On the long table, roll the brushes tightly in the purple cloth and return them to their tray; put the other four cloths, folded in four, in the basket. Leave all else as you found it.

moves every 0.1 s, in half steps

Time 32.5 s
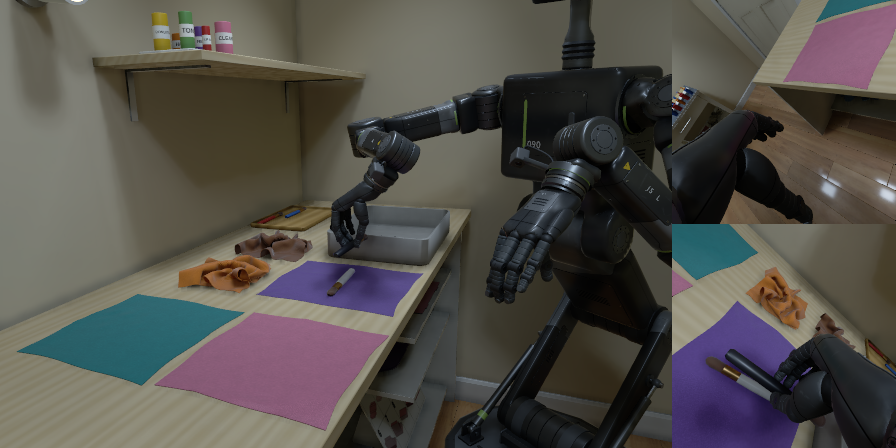C514 R507579512500600500406500533012t515532625i521559626m504559626r488555621l472554609e521527582 L568569421500600500585500553096t515512623i521394624m504394625r487393622l472396602e649569433

R512548458
R511544460
R509528474
hold
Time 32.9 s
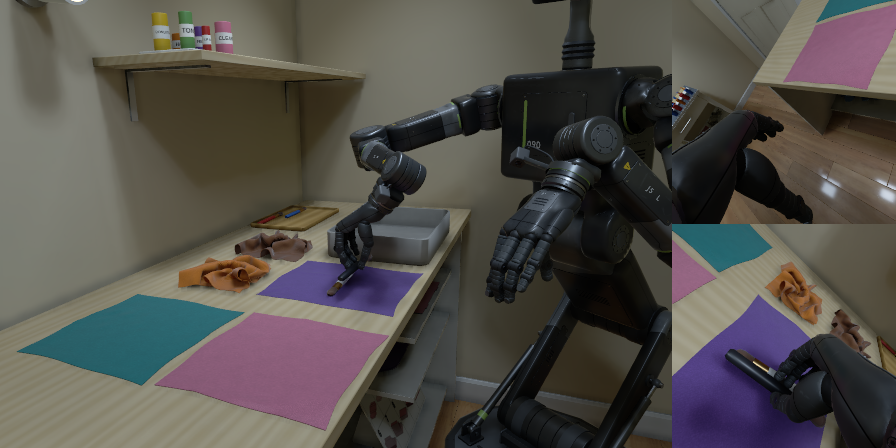C514 R509588504501600500406501533012t515532625i521559626m504559626r488555621l472554609e523532574 L568569421500600500585500553096t515512623i521394624m504394625r487393622l472396602e649569433

hold
hold
hold
R501498502
R502498504
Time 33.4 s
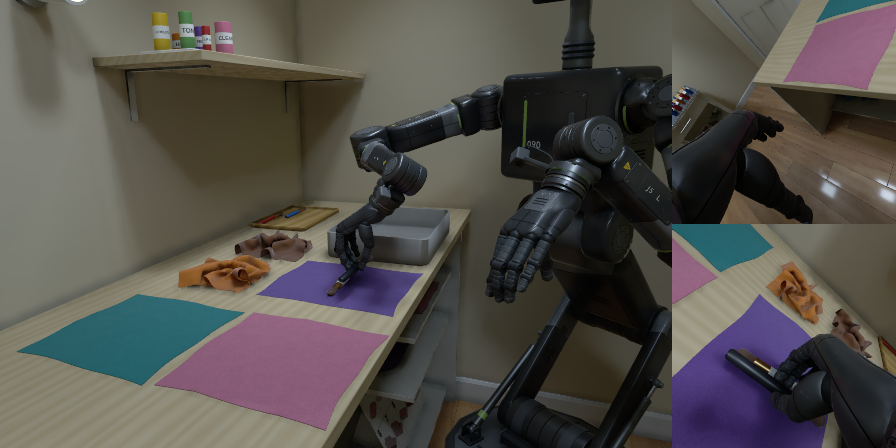C514 R509588504500600500406501533012t515532625i521559626m504559626r488555621l472554609e523532574 L568569421500600500585500553096t515512623i521394624m504394625r487393622l472396602e649569433

R502498506
R502498506501500502500
hold
hold
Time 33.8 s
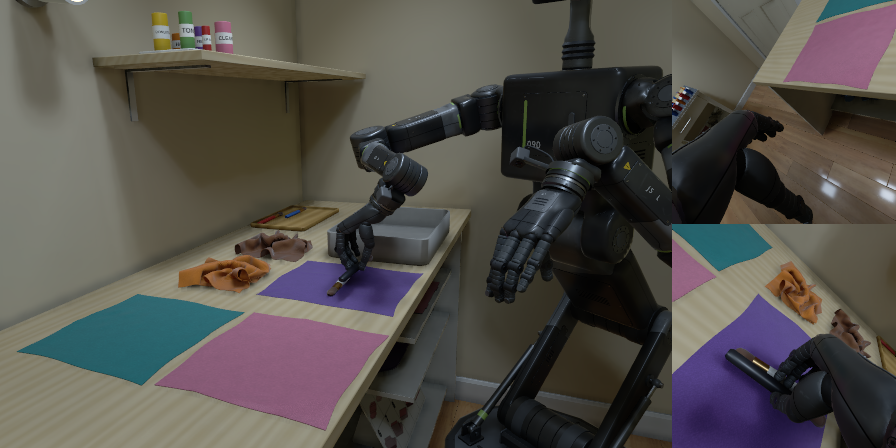C514 R509589504500600500406500533012t515532625i521559626m504559626r488555621l472554609e523532574 L568569421500600500585500553096t515512623i521394624m504394625r487393622l472396602e649569433

R500498500
R500502500
R502510499
R506520499
